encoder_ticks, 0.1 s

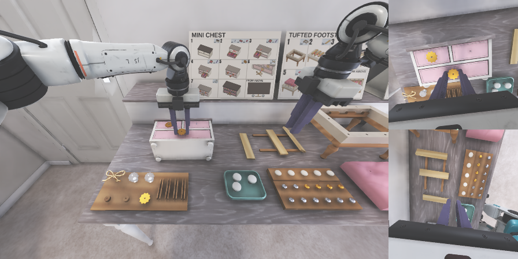R joints 103 56 -83 93 -82 107 -50, 471 -320 213, 1 0 -100, -100 0 -1, 17. L joints 108 12 -106 72 -70 85 58, 527 50 145, 0 0 -100, 3 -100 0, 33. Torso joints 292. Base. Head 0 42. Camera 154 0 488, 74 0 -67, 0 -100 0
3217,2682,1104,3111,1118,3262,1474,17,3273,2187,847,2863,1251,3013,2704,33,292,0,0,2048,2049,2527

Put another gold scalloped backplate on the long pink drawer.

3217,2682,1104,3111,1118,3262,1474,17,3268,2188,845,2867,1247,3007,2706,0,292,0,0,2048,2049,2526
